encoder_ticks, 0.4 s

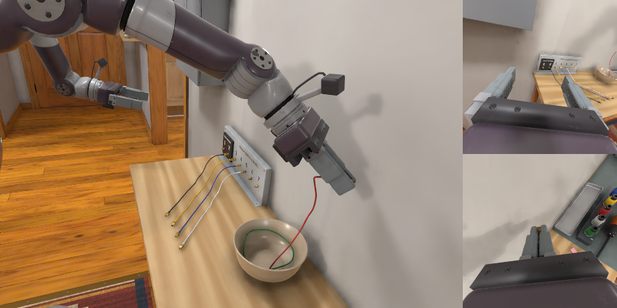R joints 21 42 13 60 128 -30 70, 647 -513 256, 47 -61 -65, -80 -60 -1, 7. L joints 21 -2 77 85 -53 -67 -162, 520 192 186, 88 -44 -18, -44 -90 4, 94. Torso joints 698. Base. Camera 280 -774 499, 47 76 -45, 87 -49 7
2290,2529,2191,2734,3501,1707,2850,7,2291,2028,2927,3012,1449,1285,204,94,698,0,0,2048

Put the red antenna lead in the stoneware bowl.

2216,2558,2248,2702,3397,1681,3011,0,2292,2028,2927,3012,1449,1285,204,94,698,0,0,2048
